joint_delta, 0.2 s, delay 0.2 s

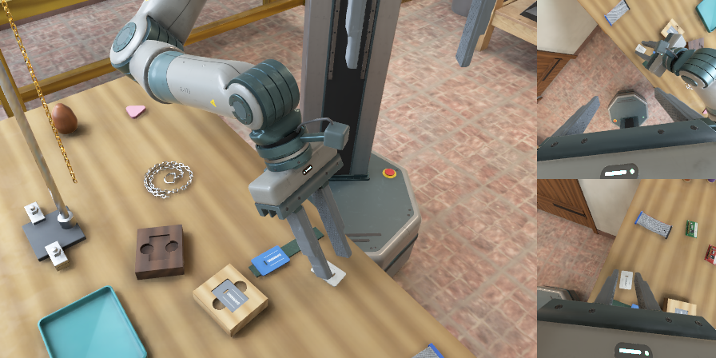R joints 49 31 -45 93 58 -80 -5, 722 -148 34, 33 37 -87, 74 -67 0, 37. L joints 104 6 -86 82 103 -97 77, 599 -64 290, 0 0 -100, 0 -100 0, 128. Torso joints 738. Camera 1134 -248 616, -70 2 -71, 2 100 0

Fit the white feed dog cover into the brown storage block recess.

R497499499497498505497500
